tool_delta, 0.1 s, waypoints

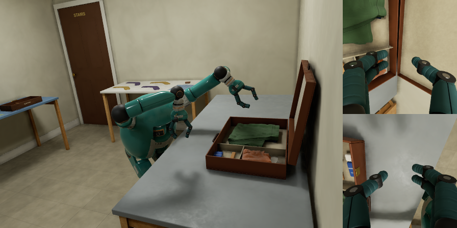R -4 537 1244, -1 100 0, -98 -1 20, 46, tips 0 -32 146, 12 31 147, -12 31 146. L 399 417 1338, 64 71 -28, 65 -70 -29, 45, tips 0 32 146, 12 -31 147, -12 -30 147. Base. Camera 1506, -3 31 95, 99 10 0

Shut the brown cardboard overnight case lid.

R500500500500500499499t500500500i500500500m500501500 L518517494493500500500t500500500i500500500m500500500 B500500500
